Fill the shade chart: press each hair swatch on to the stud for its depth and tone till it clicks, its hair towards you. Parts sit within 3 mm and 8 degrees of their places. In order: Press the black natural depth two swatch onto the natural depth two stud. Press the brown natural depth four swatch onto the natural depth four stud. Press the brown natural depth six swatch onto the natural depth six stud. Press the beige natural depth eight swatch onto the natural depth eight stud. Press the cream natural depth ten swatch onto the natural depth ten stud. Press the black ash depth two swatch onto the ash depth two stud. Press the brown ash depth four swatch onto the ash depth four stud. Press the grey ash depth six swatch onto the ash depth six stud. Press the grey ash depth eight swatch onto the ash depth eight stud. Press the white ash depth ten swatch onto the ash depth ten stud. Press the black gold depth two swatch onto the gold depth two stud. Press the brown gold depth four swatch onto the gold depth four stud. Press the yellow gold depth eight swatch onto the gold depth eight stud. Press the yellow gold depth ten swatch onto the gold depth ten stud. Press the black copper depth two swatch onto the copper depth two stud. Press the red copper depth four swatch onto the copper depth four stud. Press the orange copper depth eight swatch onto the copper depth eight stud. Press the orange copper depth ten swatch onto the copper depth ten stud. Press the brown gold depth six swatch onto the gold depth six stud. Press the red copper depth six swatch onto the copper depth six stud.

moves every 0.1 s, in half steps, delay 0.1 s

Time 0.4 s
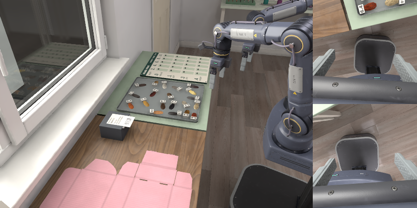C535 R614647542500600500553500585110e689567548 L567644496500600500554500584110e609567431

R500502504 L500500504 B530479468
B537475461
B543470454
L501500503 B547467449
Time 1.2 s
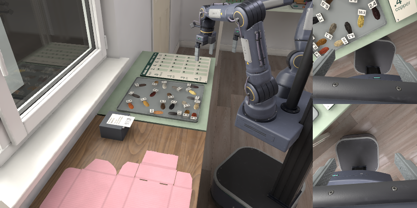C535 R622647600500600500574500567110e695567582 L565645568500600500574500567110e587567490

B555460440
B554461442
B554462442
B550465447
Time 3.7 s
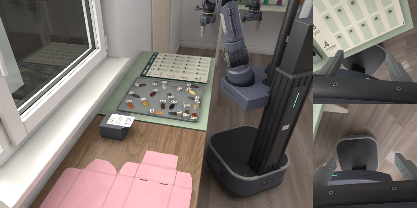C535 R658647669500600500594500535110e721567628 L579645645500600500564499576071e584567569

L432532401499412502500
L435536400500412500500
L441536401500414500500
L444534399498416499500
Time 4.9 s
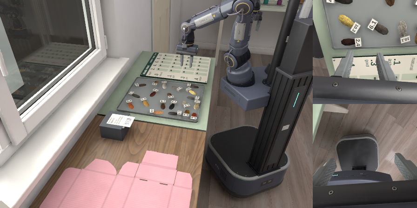C535 R658647669500600500594500535110e721567628 L542669578500600501404500530042e598569541

L468536388499414502500
L471536387500414500500
L476536389498416499500
L481534393498420499500
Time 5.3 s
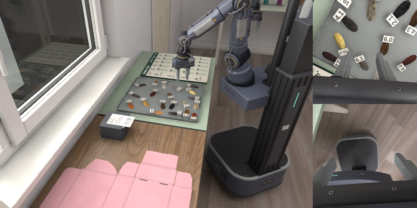C535 R658647669500600500594500535110e721567628 L536677554501600501406501465042e594567550

L482534389497420501500e392524607
L482534385497420503500e373548591
L487536393499426502500e385560539
L490534401501430503500
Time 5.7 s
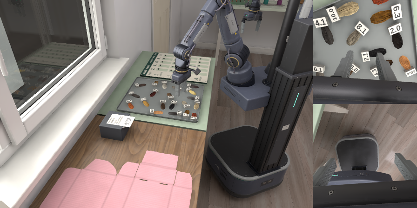C535 R658647669500600500594500535110e721567628 L532685530501600500443500418042e572572570

L496528425499448502500
L499522454500468500500
L501514481500484500500
L500506494
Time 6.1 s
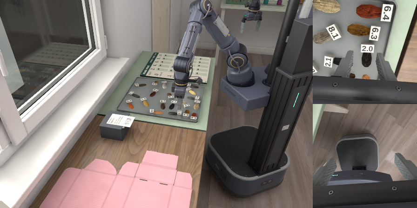C535 R657647668500600500594500535110e721567628 L530691513500600500480501402042e555584569

hold
hold
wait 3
L504498500
hold
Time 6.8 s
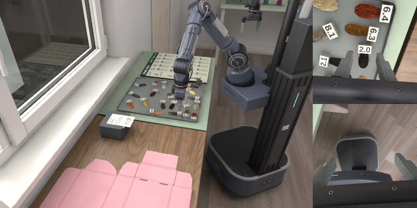C535 R657647668500600500594500535110e721567628 L530692513500600500483500402042e554585569

hold
L502498501
hold
L503502499
L501514498
L498528499
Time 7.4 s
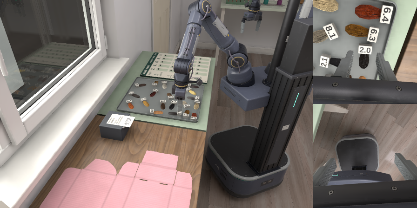C535 R657647669500600500594500535110e721567628 L531692513500600500483500402042e554585569

L498536499
L501536498
L503530499
L503520499499500502480
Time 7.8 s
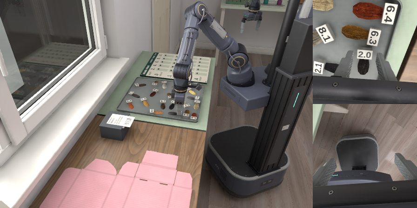C535 R657647668500600500594500535110e721567628 L530700512500600500483500402042e550589567

L502508501
hold
hold
hold
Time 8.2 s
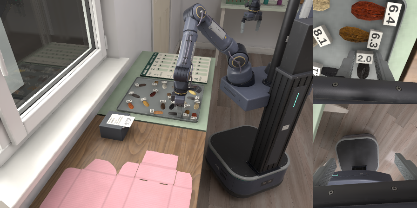C535 R657647668500600500594500535110e721567628 L530703512500600500483500402029e548591567

hold
L503494499
L503480499500500500490
L501464503
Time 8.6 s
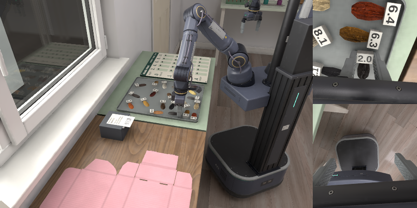C535 R657647668500600500594500535110e721567628 L530702512500600500482500402029e549590567

L499446508500504500500
L496442520500516500500
L492458546500534500500
L488482573500554500500
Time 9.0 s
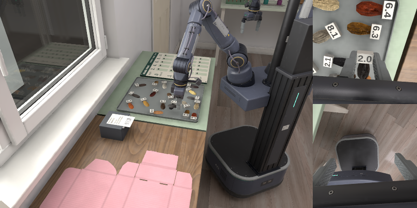C535 R657647668500600500594500535110e721567628 L529691516500600500474499403029e555584569

L482494596500572500500
L477496614503584499500
L478498618503586499500
L478498618500588500500
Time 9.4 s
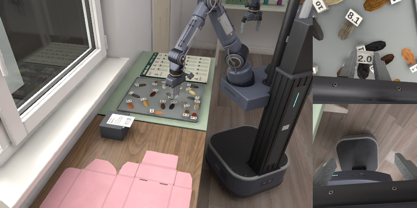C535 R658647669500600500594500535110e721567628 L525690538500600500427500432029e566576573

L476498622499590502500
L475498619502588501500
L475500619502588501500
L478500618500588500500
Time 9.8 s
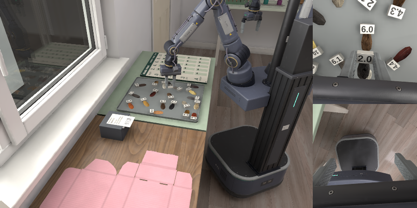C535 R658647669500600500594500535110e721567628 L519690564500600500400500494029e570573575

L478498618500588500500
L476498622500588500500
L476498622502588501500
L475498619502588501500
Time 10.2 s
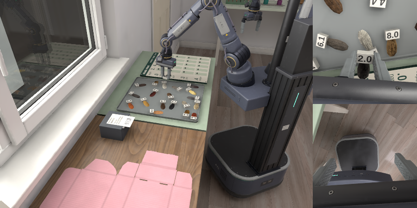C535 R657647669500600500594500535110e721567628 L514690591500600499417500556029e569575582

L474498621502590501500
L477498620500590500500
L478502618500588500500
L479508610502582501500
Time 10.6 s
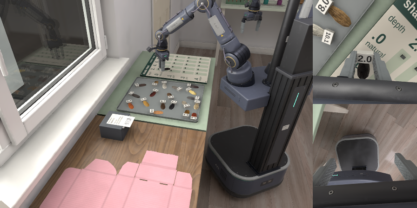C535 R657647669500600500594500535110e721567628 L508690617500600499471501596029e564580591

L481518596502572501500
L485522574500556500500
L492516546500536500500
L497508518502516501500
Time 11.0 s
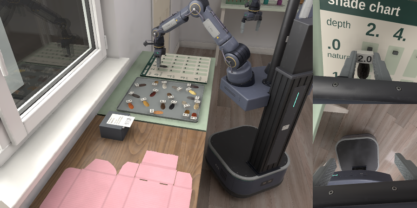C535 R657647669500600500594500535110e721567628 L504694636500600499520501598029e558589601

L500502506
hold
hold
hold
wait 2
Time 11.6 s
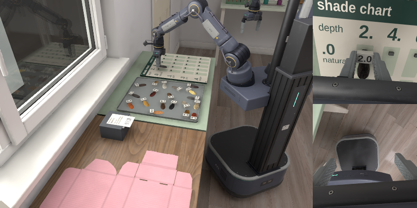C535 R658647669500600500594500535110e721567628 L504695638500600500524500597029e557590602

L502496496
hold
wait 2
L503510499
L503522499
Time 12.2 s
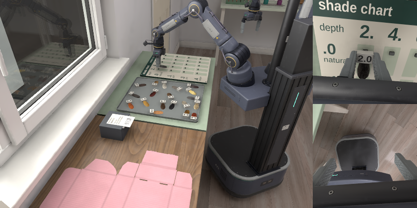C535 R658647669500600500594500535110e721567628 L504695638500600500524500597029e557590602

L503524499500502500500
L502518501
L503516499
L503514499
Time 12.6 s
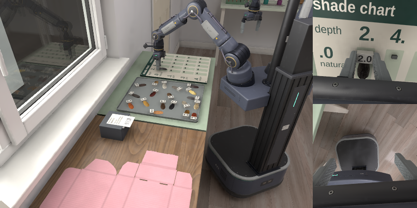C535 R657647669500600500594500535110e721567628 L504700638500600500525500597029e555592603

L501508498
hold
hold
L501502498500500500514
L501500498500500500513
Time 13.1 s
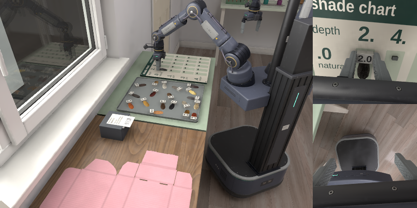C535 R658647669500600500594500535110e721567628 L504701638500600500525500597029e555593604

hold
L501498498
L501486498
L501470498
L499454493499498502500
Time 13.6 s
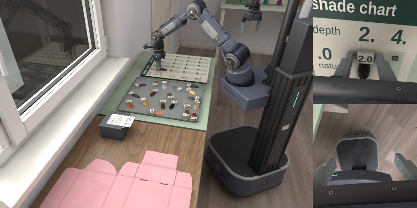C535 R657647669500600500594500535110e721567628 L504700638500600500525500597042e555593603

L493448484499494502500
L478462463500488500500
L463478437500480500500
L447492414500472500500
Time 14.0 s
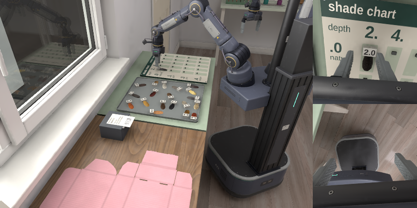C535 R658647669500600500594500535110e721567628 L501691634499600500520500598042e557589600

L437498399500466500500
L432498390500464500500
L433498393502464501500
L434500391500464500500
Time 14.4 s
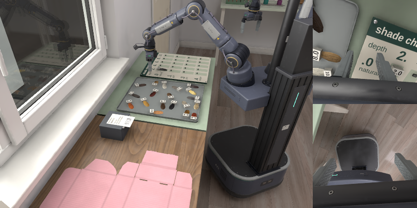C535 R657647669500600500594500535110e721567628 L488690613500600500496500600042e552591593

L437502395500466500500
L443504408500470500500
L455508425499476502500
L471506454499484502500
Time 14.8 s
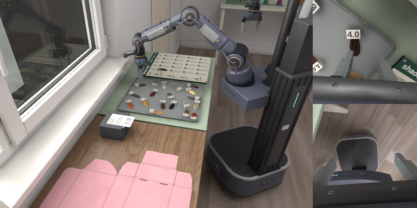C535 R657647669500600500594500535110e721567628 L474691591501600500471500596042e544598586

L488502476
L497500490500496500500
hold
hold
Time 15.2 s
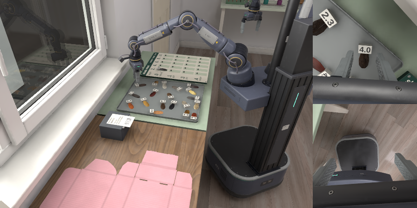C535 R657647669500600500594500535110e721567628 L470692584500600500464500593042e541601584

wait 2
L500510500
L500524500
L503536499
L503538499
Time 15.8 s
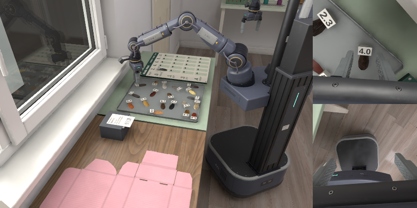C535 R657647669500600500594500535110e721567628 L470695584500600500463500593042e540603584

L503532499
L502522501501500503480
L503510499
hold
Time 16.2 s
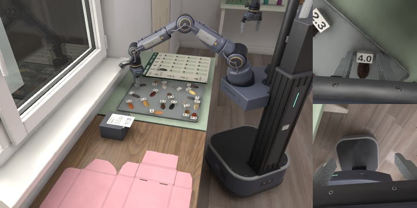C535 R657647669500600500594500535110e721567628 L470702584500600500463500593042e539606585

hold
hold
hold
L502496501
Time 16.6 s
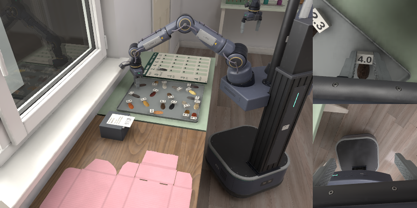C535 R657647669500600500594500535110e721567628 L470703584499600500463500593030e539606585

L502482501
L502466501500500500490
L505448504500502500500
L512438513500504500500
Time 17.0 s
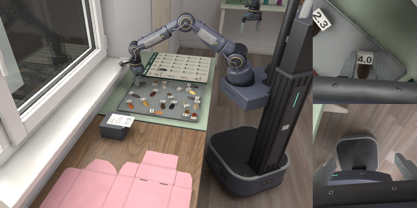C535 R657647669500600500594500535110e721567628 L470698585500600500463500593029e540604585

L525452538500510500500
L537476563500516500500
L551492588498524499500
L560496602498528499500
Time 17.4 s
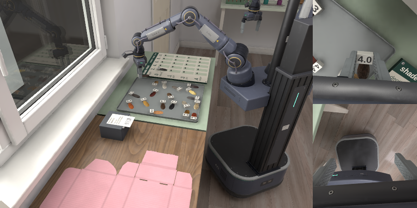C535 R657647669500600500594500535110e721567628 L475690595499600500472500596029e545597587

L565496611500530500500
L565498611501530498500
L565498611501528498500
L566500613500530500500
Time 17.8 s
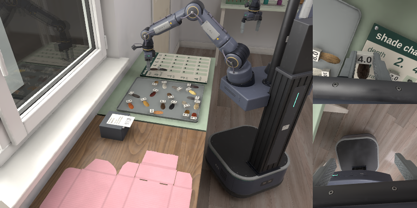C535 R657647669500600500594500535110e721567628 L489690619500600500494500600029e552592595

L563502610502530501500
L564506608502528501500
L555514594500524500500
L545520576500520500500
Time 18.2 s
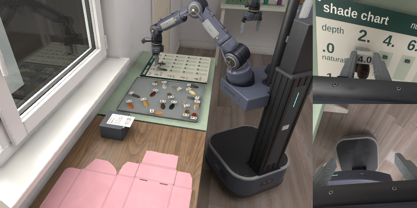C535 R657647669500600500594500535110e721567628 L502691643500600500516500599029e557591603

L529518546500514500500
L516512524
L506504507503502499500
L502500501
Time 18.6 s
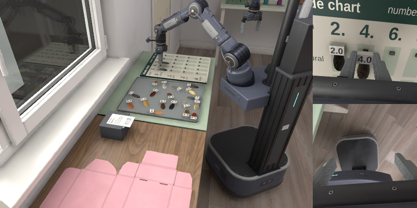C535 R658647669500600500594500535110e721567628 L507695652500600500524500597029e558594610

hold
hold
L501508498499500502500
L498518499
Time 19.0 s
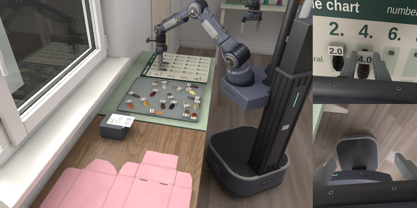C535 R658647669500600500594500535110e721567628 L507695652500600500524500597029e558594609

L500520500
L501516498
L501514498
L503514499
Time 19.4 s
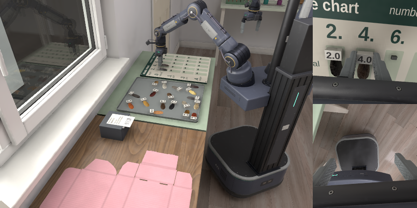C535 R658647669500600500594500535110e721567628 L507700652500600500524500597029e557596611

hold
hold
L501502498498500499514
L501500498498500499513
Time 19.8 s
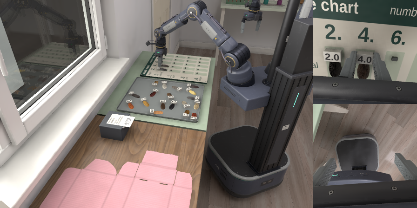C535 R658647669500600500594500535110e721567628 L507701652500600500524500597029e557596611

hold
L501496498
L501486498
L503470499
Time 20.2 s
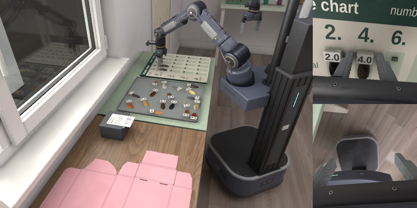C535 R657647669500600500594500535110e721567628 L507700652500600500524500597042e557597611

L503456493500496500500
L505448483500490500500
L507460455500476500500
L512480429500460500500
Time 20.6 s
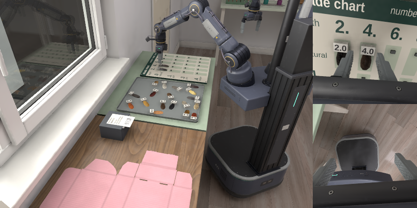C535 R658647669500600500594500535110e721567628 L507691649500600500519500598042e559592608

L514492402500444500500
L517496384500434500500
L520498376500430500500
L520498376500430500500
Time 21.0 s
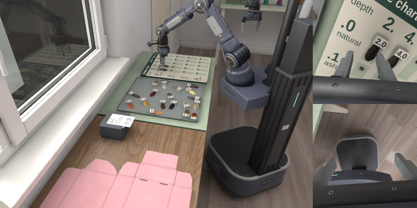C535 R658647669500600500594500535110e721567628 L510690627500600500475500597042e563583599

L518498376500428500500
L518498376500430500500
L518498371500428500500
L517498378500430500500
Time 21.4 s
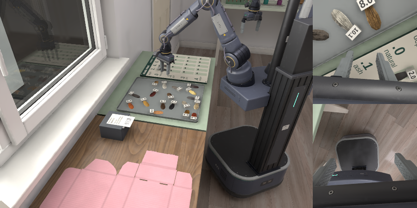C535 R658647669500600500594500535110e721567628 L514690600500600501429499570042e568576587

L519500374498428499500
L519500374498428499500
L518500376500430500500
L518500380500432500500
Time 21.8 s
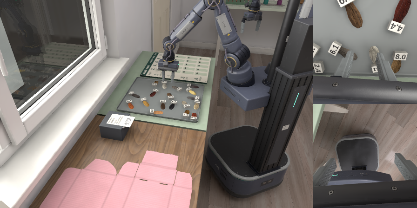C535 R658647669500600500594500535110e721567628 L518690573500600500403500524042e570574578

L516504392500440500500
L514508413498452499500
L509508445497470501500
L505504472499484502500
